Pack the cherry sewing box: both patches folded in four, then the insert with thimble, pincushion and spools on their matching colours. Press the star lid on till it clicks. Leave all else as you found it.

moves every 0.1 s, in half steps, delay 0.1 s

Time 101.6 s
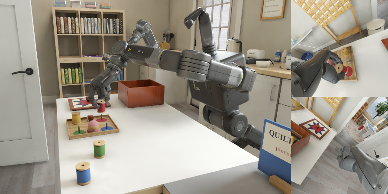C515 R476536604500600500407500464000t533578594i529610621m506540564r490537559l478538555e528538664 L460566466500600500573500569025t515474624i524435625m506434625r490457556l478458551e543525436

L501522498
L501526498
L503532499
L503532499
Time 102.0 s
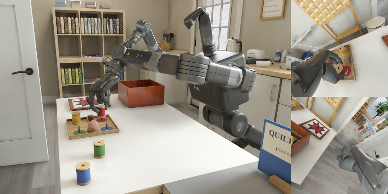C515 R476536604500600500407500464000t533578594i529610621m506540564r490537559l478538555e528538664 L460572466501600500573499569025t515474624i524435625m506434625r490457556l478458551e542528436

L503520499
hold
Lt501486497
Lt501484496i499507498m500508497
Lt501487497i499506499m500507498
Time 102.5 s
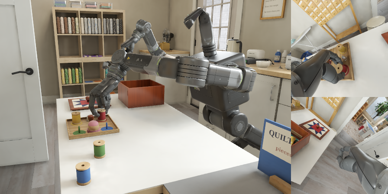C515 R477536604500600500407500464000t533578594i529610621m506540564r490537559l478538555e528538664 L460574466501600500573500569025t515475624i523436625m506434625r490457556l478458551e542529436

Lt500495499i500502499m500502499
L503500499t500501500i500499500m500499500
L503498499t500501500i500498500m500499500
L503494499t500502500i500498500m500498500
L503478499t500502500i500497500m500498500
L503460492t500505500i500493500m500494500r500501501l500501501
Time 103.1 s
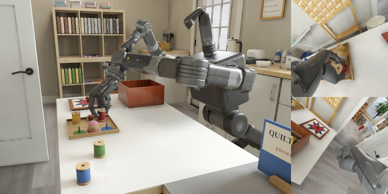C515 R476536604500600500407500464000t533578594i529610621m506540564r490537559l478538555e528538664 L460574466501600500573499569029t515477624i524434625m506432625r490457556l478458551e542529436

L508454462t500509500i500488500m500490500r500500503l500500503e519478486
L514458428t500507500m500491500r500501505l500501504e533482469
L519474402r500503505l501502506e544494455
L520490391r500502505e547506452
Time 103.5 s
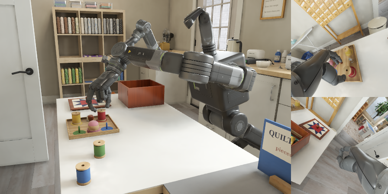C515 R476535604500600500407500464000t533578594i529610621m506540564r490537559l478538555e528538664 L461566459501600500573499569047t515484624i524422625m506423625r490457559l478458554e546525433

L521496386r500501504l500500502e548510453
L521496386r500500502l500500502e548512457
L521496386r500500502e547512462
L521498386e543510468
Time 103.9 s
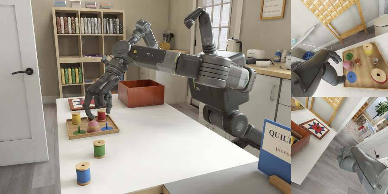C515 R476536604500600500407500464000t533578594i529610621m506540564r490537559l478538555e528538664 L465565436501600500573499569050t515486624i524421625m506421625r490460564l478460558e556527423

L522498387499500502500
L522496387r500500501
L520502391l501501500
L518504401
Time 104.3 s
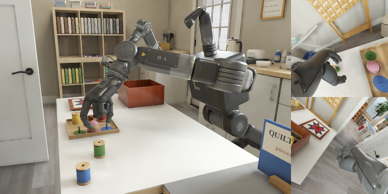C515 R477535604500600500407500464000t533578594i529610621m506540564r490537559l478538555e528538664 L469565412501600500573500569050t515486624i524421625m506421625r490460566l478460559e565529417

L512510436
L507514476
L502512497
hold
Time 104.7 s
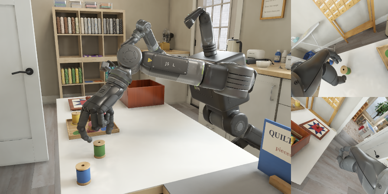C515 R477535604500600500407500464000t533578594i529610621m506540564r490537559l478538555e528538664 L472567398501600500573500569050t515486624i524421625m506421625r490460566l479461559e568532415

hold
hold
L503524502502500501500t500494500i500505500m500505500e507502497
L505548503t500489500i500511500m500511500e509514494
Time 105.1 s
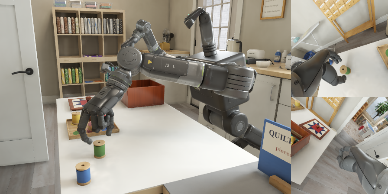C515 R477535604500600500407500464000t533578594i529610621m506540564r490537559l478538555e528538664 L471568398500600500573500569049t515485624i524421625m506421625r490460566l479461559e568532415

L504540501t500488500i500512500m500512500
Lt500490500i500511500m500511500
Lt500499500i500501500m500501500
Lt501492498i499502499m500503498r500500498l500499498
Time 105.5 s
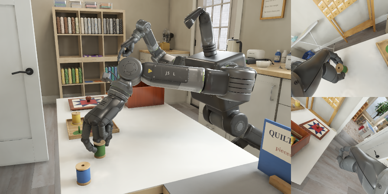C515 R476535604500600500407500464000t533578594i529610621m506540564r490537559l478538555e528538664 L472575398500600500573500569027t515475625i524434626m506433626r490460566l479461559e569534414

Lt502484495i499505498m500506497r500500497l500500497
Lt502483495i499508498m499508497r500500497l501500497
Lt501483495i499510497m499511496r500500497l501500498
Lr500500497l501499498
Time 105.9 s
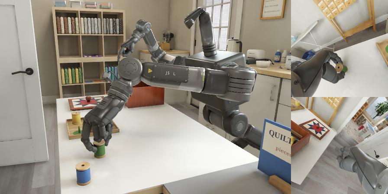C515 R477535604500600500407500464000t533578594i529610621m506540564r490537559l478538555e528538664 L472575398500600501573500569025t516472624i524433625m506432625r490460563l479461556e569534414

L503490499r500500497l500500498
L499482504499498502500i499509498m500510497r500500497l500500498
L483468529499488502500
L464462558500478500500r500499497l500499498
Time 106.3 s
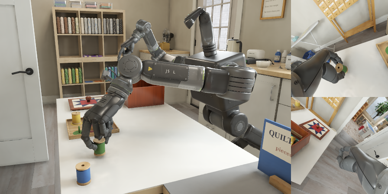C515 R477535604500600500407500464000t533578594i529610621m506540564r490537559l478538555e528538664 L471573399500600500571500570024t515473624i524434625m506433625r490460560l479461554e569534414

L448464581500468500500
L443472592500464500500e411474568
L442478594500462500500t500483495r500499499l500499499e408472583
L443478592500462500500
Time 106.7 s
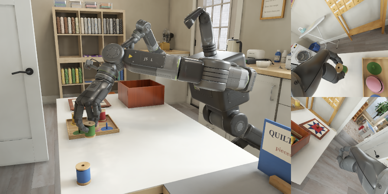C515 R476536604500600500407500464000t533578594i529610621m506540564r490537559l478538555e528538664 L458566418500600501550500586024t515473624i524434625m506433625r490459557l479459552e550528428

L445478590500464500500
L449486584500466500500i499508498r499499499l500499499
L467500553500478500500
L489512519
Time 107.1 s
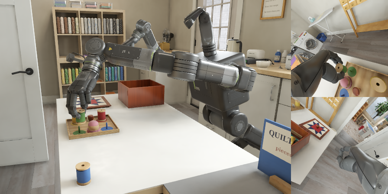C515 R476536604500600500407500464000t533578594i529610621m506540564r490537559l478538555e528538664 L448563434500600501530499595024t515473624i524434625m506433625r490458556l478458551e536526446

L504510498
L505502496
hold
hold
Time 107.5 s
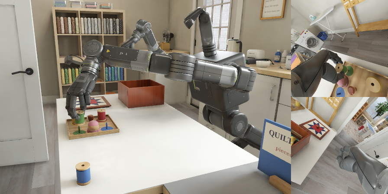C515 R477535604500600500407500464000t533578594i529610621m506540564r490537559l478538555e528538664 L448565435500600501529499596024t515473624i524434625m506433625r490458556l478458551e534527449

hold
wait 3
L504498498
hold
hold
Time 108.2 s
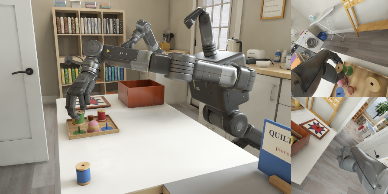C515 R476536604500600500407500464000t533578594i529610621m506540564r490537559l478538555e528538664 L448565435500600501529500596024t515473624i524434625m506433625r490458556l478458551e534527449

hold
L500504500497500501500
L497510501496500502500
L497520501
L501528498
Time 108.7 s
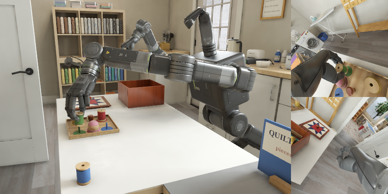C515 R476536604500600500407500464000t533578594i529610621m506540564r490537559l478538555e528538664 L447567435499600499529502596024t515473624i524434625m506433625r490458556l478458551e534528449

L504532498
L504530498
L504518498
L504506498
